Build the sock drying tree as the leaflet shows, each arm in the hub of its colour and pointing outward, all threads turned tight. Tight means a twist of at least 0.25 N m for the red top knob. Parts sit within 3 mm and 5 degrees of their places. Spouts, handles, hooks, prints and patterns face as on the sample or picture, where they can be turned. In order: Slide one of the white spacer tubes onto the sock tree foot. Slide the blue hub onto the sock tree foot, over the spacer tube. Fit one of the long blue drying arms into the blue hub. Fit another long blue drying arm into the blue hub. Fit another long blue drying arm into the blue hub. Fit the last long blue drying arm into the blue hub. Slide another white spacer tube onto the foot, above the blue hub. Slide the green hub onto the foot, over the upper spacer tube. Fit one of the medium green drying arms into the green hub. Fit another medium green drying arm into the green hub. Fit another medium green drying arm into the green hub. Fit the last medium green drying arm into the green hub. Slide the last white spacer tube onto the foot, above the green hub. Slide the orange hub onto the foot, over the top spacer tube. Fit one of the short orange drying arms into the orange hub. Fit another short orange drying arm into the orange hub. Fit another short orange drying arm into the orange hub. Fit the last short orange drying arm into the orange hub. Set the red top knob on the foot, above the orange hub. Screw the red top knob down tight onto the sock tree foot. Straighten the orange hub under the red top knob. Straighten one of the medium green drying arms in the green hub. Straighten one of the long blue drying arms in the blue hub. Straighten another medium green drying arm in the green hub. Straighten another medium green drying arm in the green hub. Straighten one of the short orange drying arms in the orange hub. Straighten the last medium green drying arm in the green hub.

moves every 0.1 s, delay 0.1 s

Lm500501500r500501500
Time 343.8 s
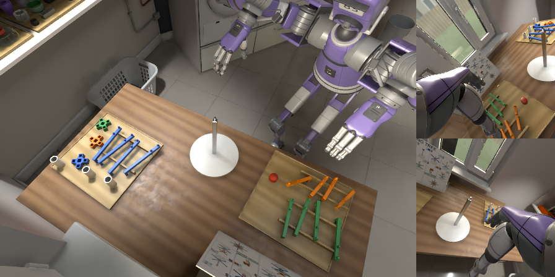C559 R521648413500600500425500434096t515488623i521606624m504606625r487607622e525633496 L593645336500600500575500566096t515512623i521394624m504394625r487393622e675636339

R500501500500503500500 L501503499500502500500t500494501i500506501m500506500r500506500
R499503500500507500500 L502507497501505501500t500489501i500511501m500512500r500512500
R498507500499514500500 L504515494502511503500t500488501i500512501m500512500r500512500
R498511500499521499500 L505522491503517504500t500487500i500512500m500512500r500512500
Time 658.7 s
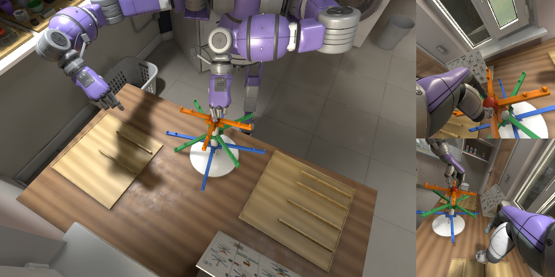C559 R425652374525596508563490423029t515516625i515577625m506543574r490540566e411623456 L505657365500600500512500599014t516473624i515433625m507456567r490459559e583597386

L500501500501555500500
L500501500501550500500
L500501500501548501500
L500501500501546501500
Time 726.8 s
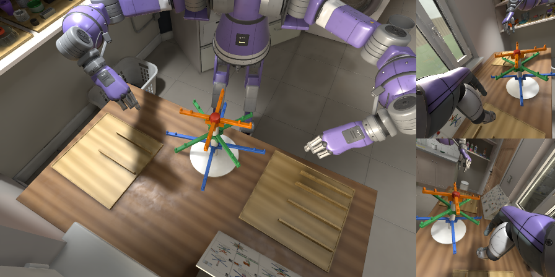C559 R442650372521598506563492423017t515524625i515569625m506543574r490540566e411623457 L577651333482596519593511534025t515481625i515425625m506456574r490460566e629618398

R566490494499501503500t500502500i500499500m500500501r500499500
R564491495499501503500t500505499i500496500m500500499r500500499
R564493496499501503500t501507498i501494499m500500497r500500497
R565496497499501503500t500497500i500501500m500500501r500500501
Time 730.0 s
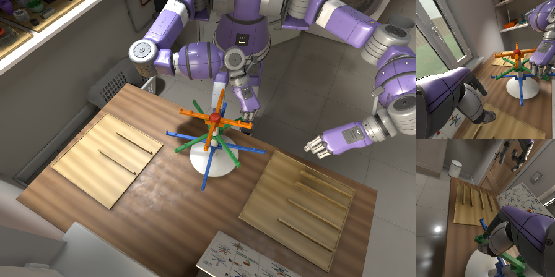C559 R536681382500600500546500411001t515533624i516556626m506543572r490540564e448637409 L577651333482596519593511534025t515481625i515425625m506456574r490460566e629618398

R499500503m500500497r500500497
R498500504m500500497r500500497
R497500504
R497500504m500500497r500501497
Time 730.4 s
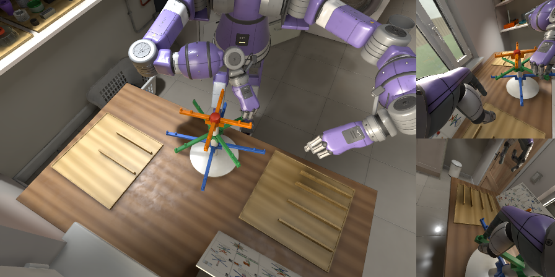C559 R535681383500600500546500411001t515533624i516556626m507543568r490540560e447638409 L577651333482596519593511534025t515481625i515425625m506456574r490460566e629618398

R498500503
Rm500500497r500501498
hold
Rm500501498r500501499
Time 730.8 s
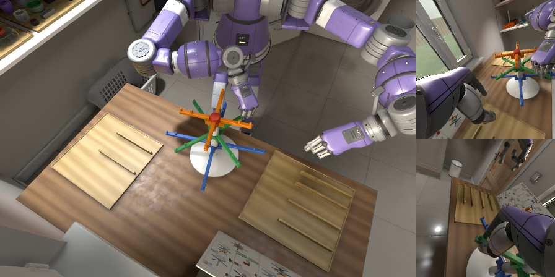C559 R534681384500600500546500411001t515533624i516556626m507543565r490541557e447638409 L577651333482596519593511534025t515481625i515425625m506456574r490460566e629618398

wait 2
R501501499m500501498r499501499
R501501497t502509498i502491497m500501499r500501499
Rt501503499i501497499m500499500
Rt500499500i500501500m500499501r501499501
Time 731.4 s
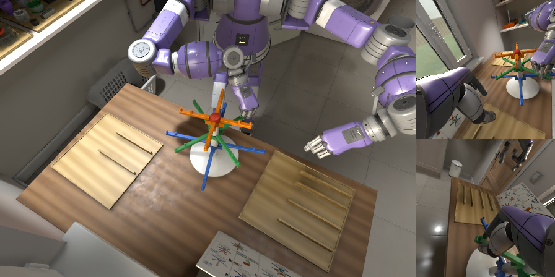C559 R535682383500600500546500411003t515533624i517556626m507545563r490543556e447638409 L577651333482596519593511534025t515481625i515425625m506456574r490460566e629618398

Ri499502500r500499501
Rt500499500i499502500
Rt500498500i499503500
Rt500495500i499507500m500500502r500500501
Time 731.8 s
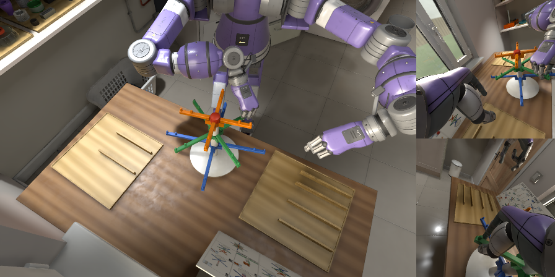C559 R535682383500600500546500411005t515531625i516558626m507544564r490542557e447638409 L577651333482596519593511534025t515481625i515425625m506456574r490460566e629618398

R501500500t500492500i499510500m500500504r500499505
Rt500495500i499508500r500498506
Rt500499500m500497505r500499506
Rt500502500m500498504r500500505
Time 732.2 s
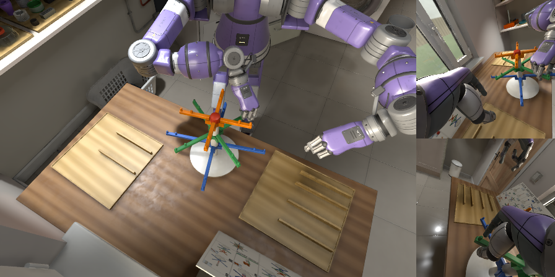C559 R535682383500600500546500411016t515524625i515567626m507544568r490540562e448638409 L577651333482596519593511534025t515481625i515425625m506456574r490460566e629618398

Rm500499504r500500503
R500499500
R500496500m500500502
R500492500m499501502
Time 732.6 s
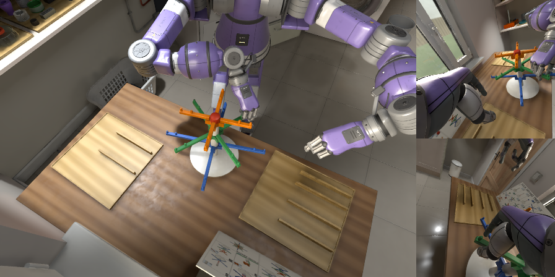C559 R535681383500600500546500411014t515526625i515568626m507542572r490540566e448638409 L577651333482596519593511534025t515481625i515425625m506456574r490460566e629618398

R500488501499497500500e498490499
R501486503500494500500e496487499
R505488507500487500500m500501501
R509492512500480500500
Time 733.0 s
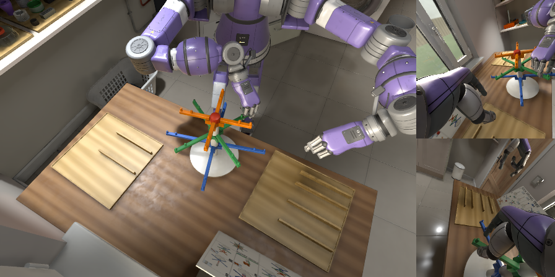C559 R535677384500600500551500414014t515526625i515568626m506543573r490540566e447634409 L577651333482596519593511534025t515481625i515425625m506456574r490460566e629618398

R513500521500473500500
R514509528500469500500
R509519533500470500500
R499524535500472500500
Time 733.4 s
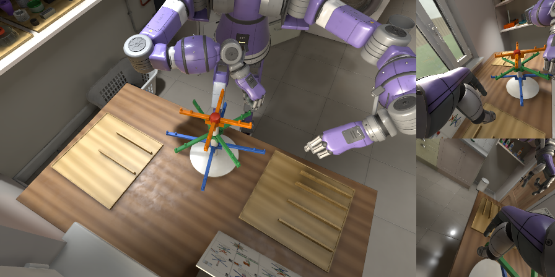C559 R540679395500600499583500444015t515526625i515568626m506543574r490540566e444635410 L577651333482596519593511534025t515481625i515425625m506456574r490460566e629618398

R482527534501477500500e474506523
R467526528501482499500e464502533
R457524519500488499500e460499541
R455523513500491500500
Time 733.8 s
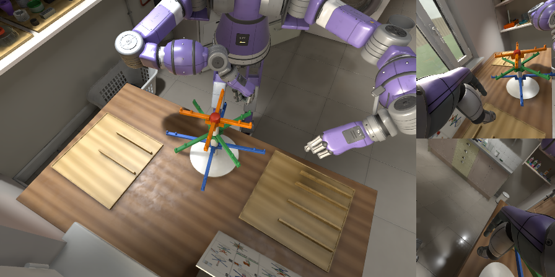C559 R531689406500600500594500467015t515526625i515568626m506543574r490540566e435636418 L577652333482596519593511534025t515481625i515425625m506456574r490460566e629618398

R462520508500494501500
R472520505501497501500
R485518501
R494516500500499500500
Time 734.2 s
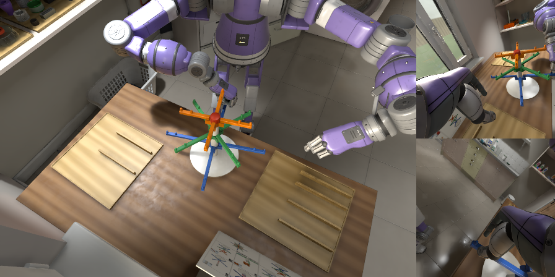C559 R517697408500600500596500474015t515526625i515568626m506543574r490540566e423636432 L577651333482596519593511534025t515481625i515425625m506456574r490460566e629618398

R499511500
R499507500t500503500i500495500
R500504500t500506500i501493500
Ri501493500
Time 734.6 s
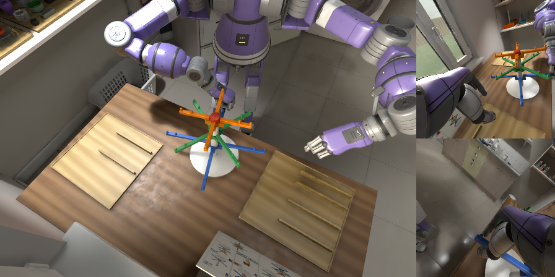C559 R516701408500600500597500474012t515528625i515566626m506543574r490540566e422638434 L577651333482596519593511534025t515481625i515425625m506456574r490460566e629618398

Rt500505500i501492500
Rt500505500i500493500
Rt500505500i501493500
Rt500501500i500496499
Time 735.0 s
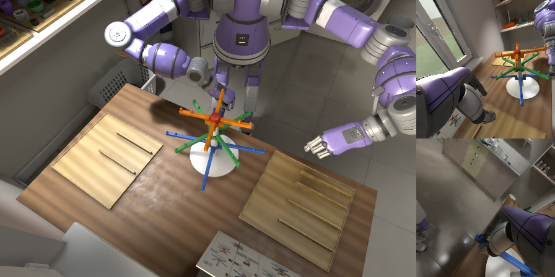C559 R516701408500600500597500474003t515533625i516558627m506544574r490540566e423638434 L577651333482596519593511534025t515481625i515425625m506456574r490460566e629618398

Rt500505498i501492497m500500499
Rt501510496i502488495m500500497r500500497
Rt501513495i502487495
Ri502488496m500500497r500500497
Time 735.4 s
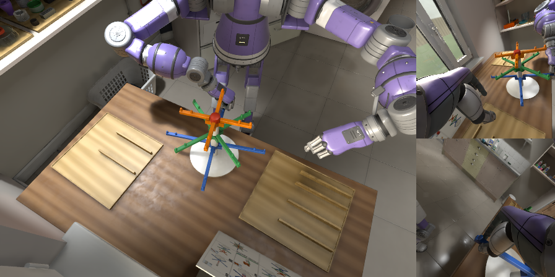C559 R516701408500600500597500474002t515533624i516556626m506544572r490540564e423638434 L577651333482596519593511534025t515481625i515425625m506456574r490460566e629618398

R499500500i502489496m500500497r500500497
Rt501512497m500500497
R498500500i502488496m500500497r500500497
R498500500
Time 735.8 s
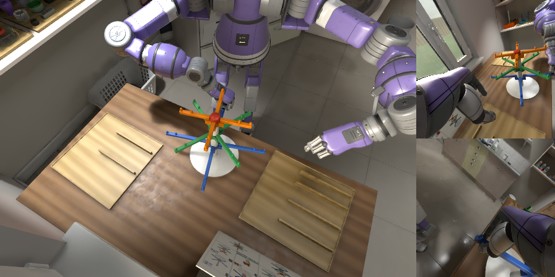C559 R516701408500600500597500474001t515533624i516556626m506544569r490540561e422638434 L577651333482596519593511534025t515481625i515425625m506456574r490460566e629618398

Rt501512496m500500497r500501497
hold
hold
Rt501506498i501494498
Rt500500501i500501500m500500501r500499501
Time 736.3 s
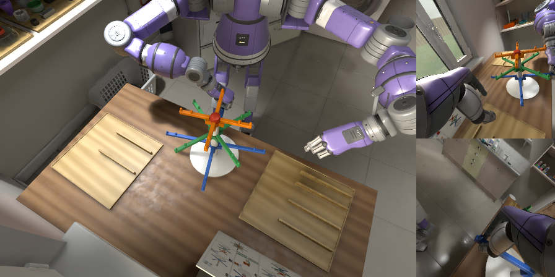C559 R515701408500600500597500474003t515533624i516557626m506544566r490541557e422638434 L577651333482596519593511534025t515481625i515425625m506456574r490460566e629618398

Rt500499500
Rt500499500i500502500
Rt500498500i500502500
Rt500497500i499503500
Rt500492500i499510500m500500502r500500503
Rt500494500m500499505r500500505
Rt500498500i499506500m500500505r500500505
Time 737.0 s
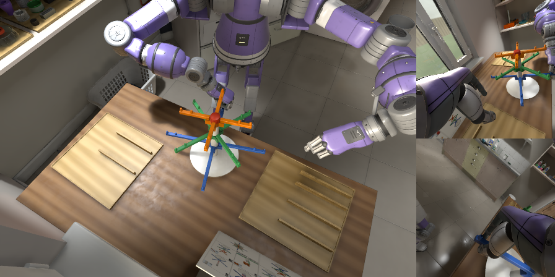C559 R515701408500600500597500474009t515528625i515561626m506544567r490540559e422638434 L577651333482596519593511534025t515481625i515425625m506456574r490460566e629618398

Rm500500505r500500504
Rm500500502r500500503
Ri500500499m500500502
hold
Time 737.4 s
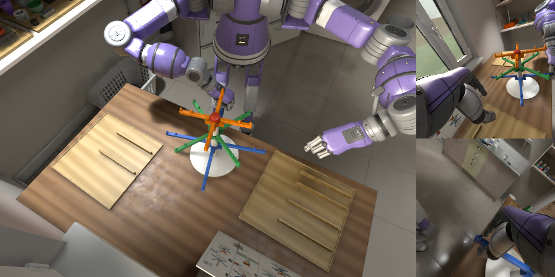C559 R515701408500600500597500474014t515526625i515568626m506543573r490540565e422638434 L577651333482596519593511534025t515481625i515425625m506456574r490460566e629618398

hold
R500498500
R500495500
R498489501500499500500
R495483502500496500500
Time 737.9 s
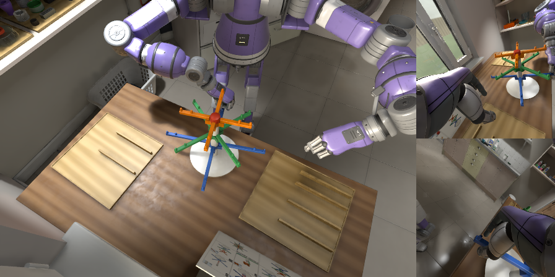C559 R515700408500600500597500474014t515526625i515567625m506544574r490540566e422637434 L577651333482596519593511534025t515481625i515425625m506456574r490460566e629618398

R489478503499490501500
R482476504498482501500
R476474504497476501500
R472471502496471500500
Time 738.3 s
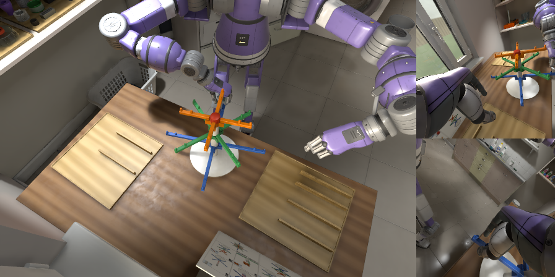C559 R511692409499600498599500488014t515526625i515567625m506544574r490540566e419631437 L577651333482596519593511534025t515481625i515425625m506456574r490460566e629618398

R471468495494471499500
R471465486492474498500
R471470480491479498500
R470480477490482497500
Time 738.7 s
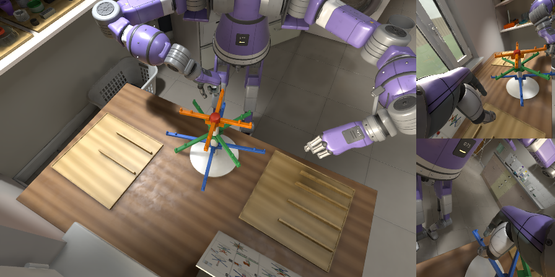C559 R500679407503599489596499526014t515526625i515567625m506544574r490540566e415624443 L577651333482596519593511534025t515481625i515425625m506456574r490460566e629618398

R471494479491485497500e497496508
R475508485493488498500
R483515490495492499500
R492517495498496500500
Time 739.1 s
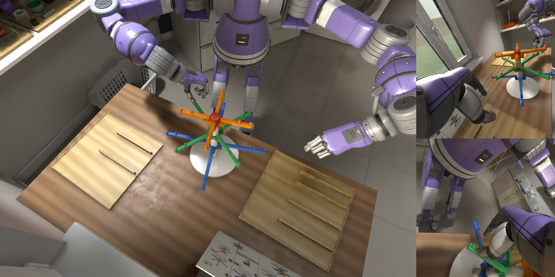C559 R489675398512597479588500547014t515526625i515567625m506544574r490540566e414623446 L577651333482596519593511534025t515481625i515425625m506456574r490460566e629618398

R498514496
R501510498
R501506499500500500500t500506499i500496500
hold
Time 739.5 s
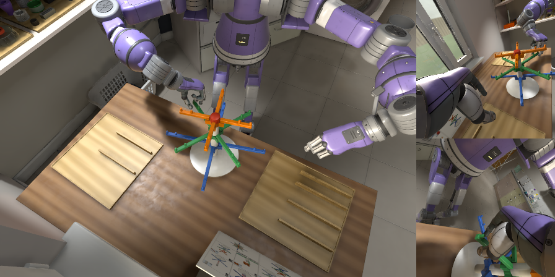C559 R487681396513597478587500550014t515526625i515567625m506544574r490540566e414625446 L577651333482596519593511534025t515481625i515425625m506456574r490460566e629618398

Rt500506500i500496500
Ri500496500
Rt500503500i500496500
Rt500504500i501496500
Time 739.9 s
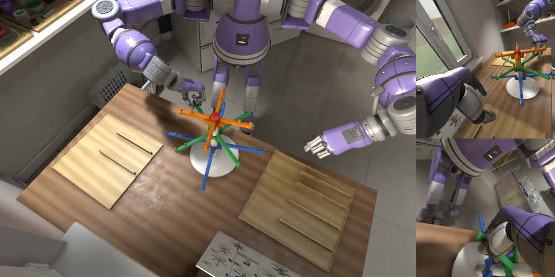C559 R487682396513597478587500550005t515533625i515562625m506544574r490540566e414625446 L577651333482596519593511534025t515481625i515425625m506456574r490460566e629618398

Rt500505500i501495500
Ri500497500
Rt500503499i500496499
Rt501507497i501492497m500500498r500500498
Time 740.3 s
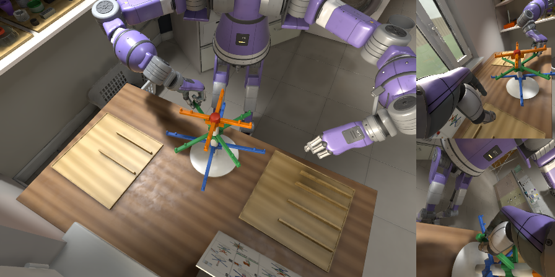C559 R487682396513597478587500550001t515535625i516560626m506544574r490540566e414625446 L577651333482596519593511534025t515481625i515425625m506456574r490460566e629618398

Rt501511496i502489496m500500497r500500497
Rm500500497
Rt501512496i502489496m500500497r500500497
R500500499m500500497r500500497
R499500499m500500497
Rm500500497r500500497
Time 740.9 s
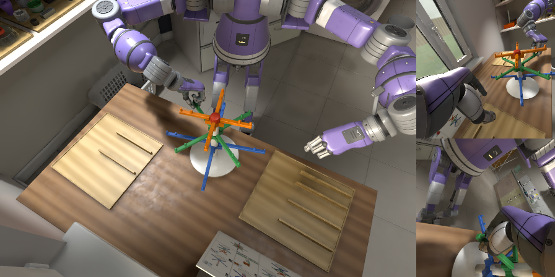C559 R487682396513597478587500550000t515536624i516558625m507544570r490540561e414625446 L577651333482596519593511534025t515481625i515425625m506456574r490460566e629618398

hold
Rm500500497r500501497
hold
Rt501506498i501495498m500500499r500500499 L496502501500499500500t500493500i500505500
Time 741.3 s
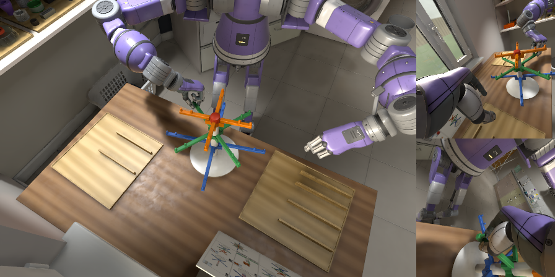C559 R487682396513597478587500550000t515536624i516559625m507544566r490541558e414625446 L577651333482596519593511534025t515481625i515425625m506456574r490460566e629618398

Rt501500500i500499500m500500502r500499501 L489504502499497499500
Rt500499500i500501500m500500502r500499502 L477508503497495497500i500505500
Rt500498500i500501500 L465512504495493496500t500497499
Rt500498500i500502500 L453517506494493494500t500493498i501507498m500500499r500500499
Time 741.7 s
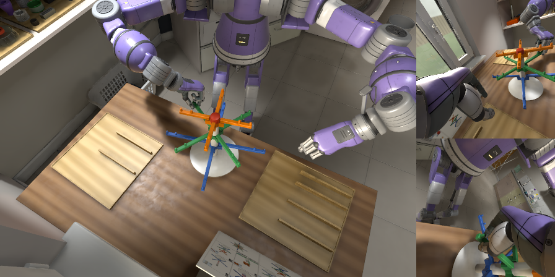C559 R487682396513597478587500550003t516534624i516560625m507544567r490540558e414625446 L571654333484597516592509538016t515474625i515430626m506456574r490460566e629618399

Rt500497500i500503500 L443521507494494493500t500498499i500502499m500501500r499500500e487498491
Rt500494500i499507500m500500502r500500503 L439523506494496494500t500495499i500505499m500500499r500500499e478496486
Rt500494500i499505500m500499504r500500505 L438525506494497494500t500493499i500507499m500500497r500500497e472497484
R500498500r500500505 L442524506494497495500t500491498i501509498m500500497e468499484
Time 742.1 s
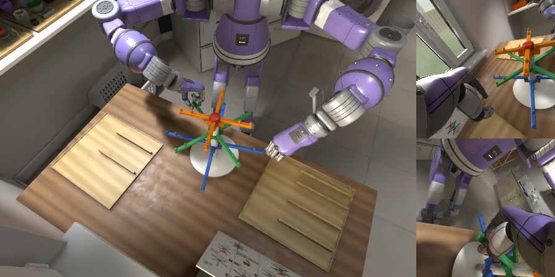C559 R487682395513597478587500550011t515529624i516566625m507544569r490540561e414625446 L545664334493600506589503545007t515468623i515436624m506457573r490460565e622618394

R500495501m500499503r500500504 L443526506495497495500t500505501i500496501m500500502r500500501e463500483
R497488502501501500500i500501500m499500502 L452525504496496496500i499493502m500500502r500500503
R493483502502504500500m499500502 L465525503497496497500m500500502
R488476498503510501500 L478522502m500500501
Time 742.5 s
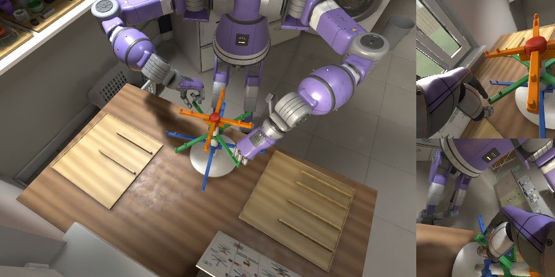C559 R486679396512597479587500549013t515527624i515567625m506543572r490540565e414625446 L527673335499600501587500549011t515471624i515434625m506457573r490460566e611618388

R480475493506517501500m500501502r500500501 L490520501
R471475487509524501500 L497516499
R462476483511529500500 L499511500
R455477480512532499500t500497500i500502500e497490513 L500506500t499495500i500505500
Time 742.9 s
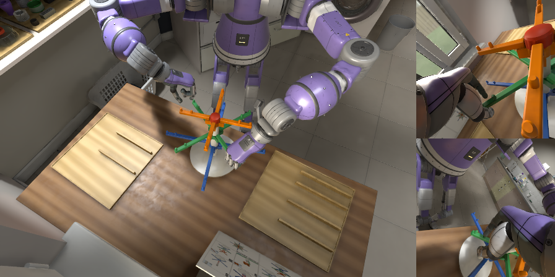C559 R476669392506599485597498524014t515527624i515568625m506544574r490540566e412621451 L523680336500600500587500550013t515473624i515433625m507457574r490460566e606621387

R451479480512532498500e497491513
R448480479511532496500t500498500e498493510 Lt500495500i501506500
R445482479511532495500 Lt500496500i500506500
R445482480510532494500 Lt500497500i500506500
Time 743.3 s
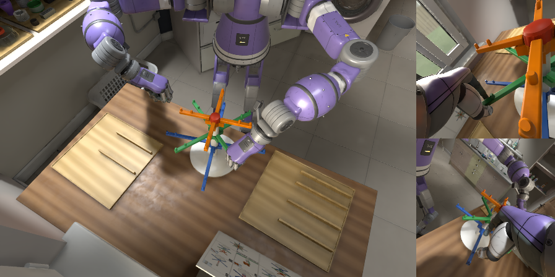C559 R456660384507600500597494478017t515524624i516569625m506544574r490540566e411618456 L523682336500600500587500550005t515468624i516439626m507457574r490460566e606622387

R446485482509531494500 Lt500497500i500506500
R448486483508531493500 Lt501500500i500502499
R455489486506528493500 Lt501495499i501506498m500500499r500500499
R465492489505522494500 Lt501491497i502509496m500500497r500500497
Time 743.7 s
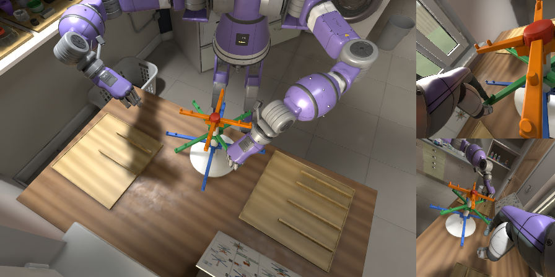C559 R435654376518598508577491437017t515524624i516569625m506544574r490540566e410617457 L523681336500600500587500550003t515467625i516442626m507457574r490460566e606622387

R476495493503515496500 Lt501488496i502511496
R487497496501509498500 L501500501m500500497r500500497
R495499499500504499500 L501501502i502511496m500500497r500500497
Lm500500497
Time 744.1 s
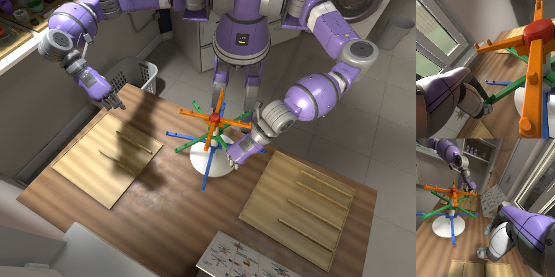C559 R427651373526596507563489423017t515524624i516569625m506544574r490540566e410617458 L523682336500600500587500550001t515466624i516443625m507457570r490460562e606622387

Lm500500497r500500497
hold
L500500501m500500497r500499497
hold
hold
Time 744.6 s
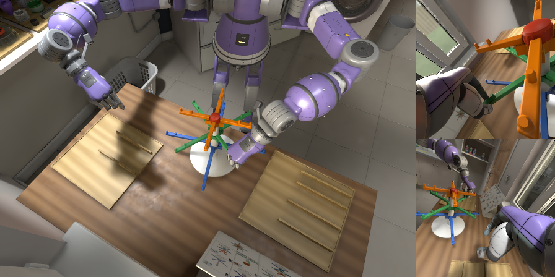C559 R427651373526596507563489423017t515524624i516569625m506544574r490540566e410617458 L523682336500600500587500550001t515466624i517443625m507456567r490459559e606622387

L500500501m500500497r500499498
L501501501t500495498i500506498m500500499r500500499
Lt500501500i500501500m500500501r500500501
Li500499500
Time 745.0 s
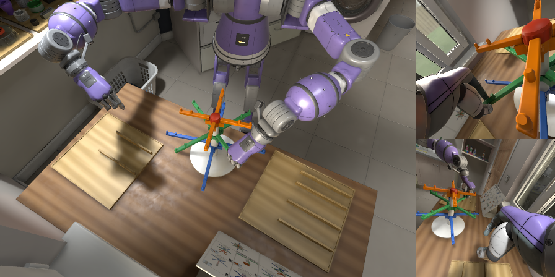C559 R427651373525596507563489423017t515524624i516569625m506544574r490540566e410617458 L523682336500600500587500550002t515466624i516443625m507456564r490458557e606622387

Lt500501500i500498500
Lt500502500i500498500
Lt500503500i500497500
Lt500506500i499493500m500500502r500501503
Lt500504500i499493500r500501505
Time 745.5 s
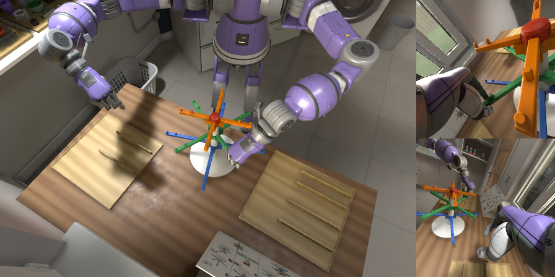C559 R427651373525596507563489423017t515524624i516569625m506544574r490540566e410617458 L523682336500600500587500550008t515470624i516438626m507456567r490459559e606622387

Lt500503500m500500502r500501506
Lm500500502
L500497500m500500502r500500503
L500494500m500500502
